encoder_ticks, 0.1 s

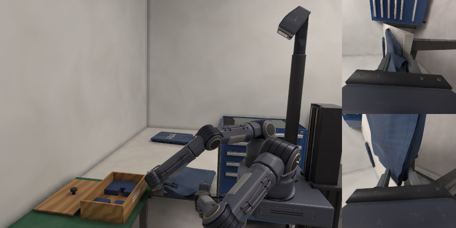R joints -39 103 -41 43 -22 86 42, 549 -89 22, 0 -87 -50, 0 50 -87, 46. L joints 54 101 43 111 -33 13 -9, 329 -73 19, 0 -96 -27, 0 27 -96, 44. Torso joints 572. Base. Camera 290 1136 614, 18 -97 -17, -98 -18 2
1599,3217,1583,2537,1796,3021,2522,46,2658,3196,2540,3316,1668,2197,1941,44,572,0,0,2048

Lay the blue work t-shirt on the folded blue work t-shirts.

1599,3216,1583,2537,1796,3022,2521,46,2657,3193,2542,3318,1669,2197,1942,44,572,0,0,2048
